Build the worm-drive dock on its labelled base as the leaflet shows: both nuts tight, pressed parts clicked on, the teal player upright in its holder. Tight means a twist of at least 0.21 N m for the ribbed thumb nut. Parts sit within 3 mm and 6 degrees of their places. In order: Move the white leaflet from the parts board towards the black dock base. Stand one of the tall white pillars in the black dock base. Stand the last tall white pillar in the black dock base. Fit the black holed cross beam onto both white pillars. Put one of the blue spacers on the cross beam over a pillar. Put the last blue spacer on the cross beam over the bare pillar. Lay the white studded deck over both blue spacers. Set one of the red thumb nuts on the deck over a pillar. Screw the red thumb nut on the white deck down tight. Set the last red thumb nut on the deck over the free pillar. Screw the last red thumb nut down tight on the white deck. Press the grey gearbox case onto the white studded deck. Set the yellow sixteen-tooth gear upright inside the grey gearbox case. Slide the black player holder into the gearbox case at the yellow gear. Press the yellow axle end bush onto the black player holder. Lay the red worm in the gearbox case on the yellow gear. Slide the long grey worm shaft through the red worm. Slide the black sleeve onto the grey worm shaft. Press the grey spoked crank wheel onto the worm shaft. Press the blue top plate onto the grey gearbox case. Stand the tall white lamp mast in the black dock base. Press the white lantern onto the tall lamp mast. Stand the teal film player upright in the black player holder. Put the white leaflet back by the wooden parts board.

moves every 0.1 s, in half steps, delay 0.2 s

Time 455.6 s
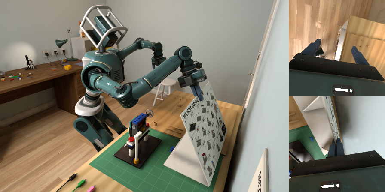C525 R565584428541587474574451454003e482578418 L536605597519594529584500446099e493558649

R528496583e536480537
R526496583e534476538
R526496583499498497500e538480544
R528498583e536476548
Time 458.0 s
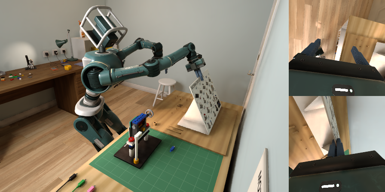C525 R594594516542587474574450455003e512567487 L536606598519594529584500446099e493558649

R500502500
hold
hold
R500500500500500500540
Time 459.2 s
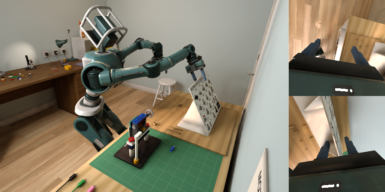C525 R594596516542587474574451455050e513568486 L536605598519594529584500446099e493558649

hold
R495486502506500507500
R491472505509500515500
R491468507509500515500
R492472509508500512500
R491474505506500511500
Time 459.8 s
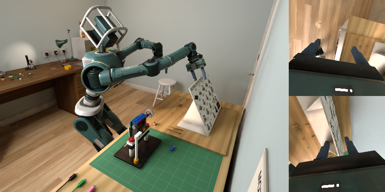C525 R593593516537590477577456453050e512565490 L536605597519594529584500446099e493558649

R490482502505500509500e468472575
R494492499e481484544
Re493496512
hold
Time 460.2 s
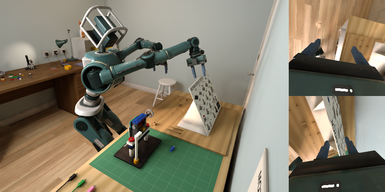C525 R590588518529594483581466451050e506558506 L536605598519594529584500446099e493558649

hold
hold
R496492500e518506453
R486486496
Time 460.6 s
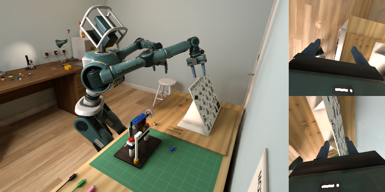C525 R590588518529594483580466451050e506558506 L536606598519594529584500446099e493558649

R483482489
R474484489
R459482489
R447482482
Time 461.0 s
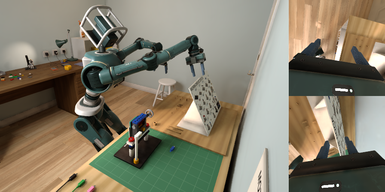C525 R588585516529594482580466451050e510559493 L536605597519594529584500446099e493558649

R434484476e497494410
R421486475e486476405
R416488473e477466410
R420488473501500503500e470460422
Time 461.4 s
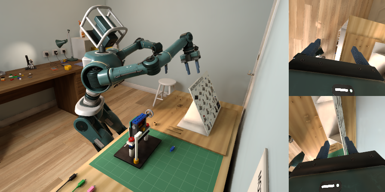C525 R577581513530594482580465451050e511560475 L536606598519594528584500446099e493558649

R435490479e471464444
R453494487e476472464
R477496492e486484481
R493498497
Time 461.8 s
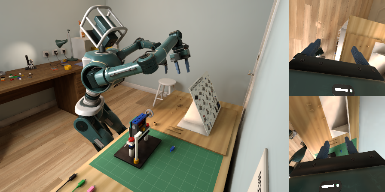C525 R560578507530594482580465451050e505553458 L536606598519594529584500446099e493558649

hold
hold
hold
hold
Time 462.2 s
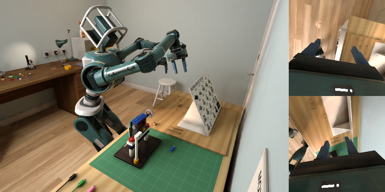C525 R557578506529594482580466451050e503551455 L536605598519594529584500446099e493558649

hold
hold
hold
hold
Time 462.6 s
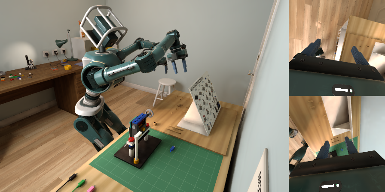C525 R557578506529594482580466451050e503551456 L536605598519594529584500446099e493558649

hold
hold
hold
hold
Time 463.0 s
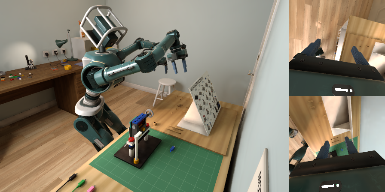C525 R557578506529594482580466451050e503551456 L536605598519594529584500446099e493558649

done
